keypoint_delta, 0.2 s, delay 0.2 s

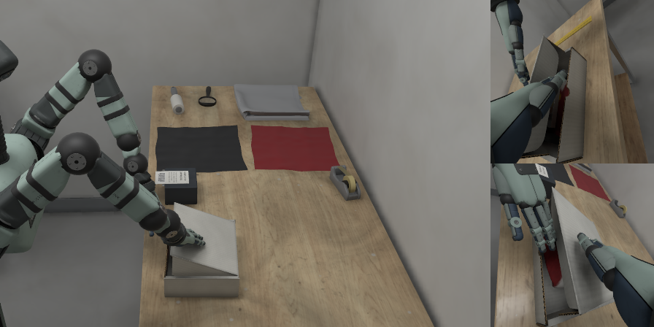R -131 1040 1123, -27 96 6, 65 13 75, 25, tips 47 87 62, 23 120 81, 4 131 83, -14 122 82. L -214 1066 1248, -7 99 7, -71 -10 70, 25, tips 46 -87 63, 23 -120 81, 3 -129 86, -15 -118 86. Base. Camera 2041, 3 55 84, 100 -6 0

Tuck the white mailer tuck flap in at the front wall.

R491514501512503502506500495t500500500i500500501m500495506r500500499 L496507502503500495497499502t500500500i500500500m500500500r494496492 B500500500
